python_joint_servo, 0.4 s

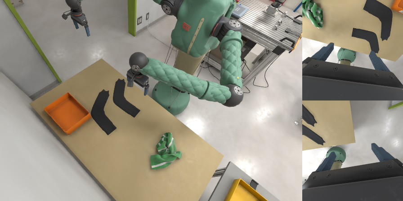R joints -20 109 14 105 106 -78 19, 653 -627 1156, 0 0 -100, 0 -100 0, 110. L joints 89 27 -77 95 -90 102 -112, 797 11 1186, 0 0 -100, 0 -100 0, 110. Torso joints 749. Base. Camera 1207 323 1924, -46 -23 -86, -60 79 10
right.servo_j([-0.352, 1.906, 0.243, 1.836, 1.841, -1.366, 0.336])
right.gripper.move(0.110)
left.servo_j([1.546, 0.468, -1.348, 1.655, -1.579, 1.780, -1.958])
left.gripper.move(0.110)
torso.move(0.749)
base.move(0.000, 0.000, 0.000)

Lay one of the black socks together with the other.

right.servo_j([-0.345, 1.903, 0.240, 1.839, 1.839, -1.369, 0.337])
left.servo_j([1.547, 0.469, -1.347, 1.658, -1.578, 1.781, -1.956])
base.move(0.048, 0.023, -0.025)
